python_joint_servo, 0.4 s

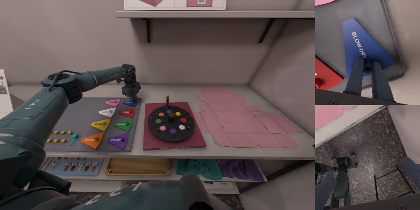R joints -6 108 17 114 -69 92 -152, 352 -398 1052, 0 0 -100, 0 -100 0, 110. L joints 87 36 -96 53 -87 82 -92, 601 325 874, -1 0 -100, 94 -34 -1, 15. Torso joints 365. Base. Head 16 40. Camera 111 23 1303, 74 21 -64, 27 -96 0
right.servo_j([-0.101, 1.887, 0.300, 1.987, -1.205, 1.614, -2.653])
right.gripper.move(0.110)
left.servo_j([1.513, 0.627, -1.677, 0.931, -1.522, 1.436, -1.613])
left.gripper.move(0.015)
torso.move(0.365)
base.move(0.000, 0.000, 0.000)
head.move(0.275, 0.698)

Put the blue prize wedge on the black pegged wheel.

right.servo_j([-0.099, 1.886, 0.300, 1.987, -1.205, 1.615, -2.653])
left.servo_j([1.537, 0.633, -1.672, 0.944, -1.519, 1.462, -1.608])
left.gripper.move(0.000)
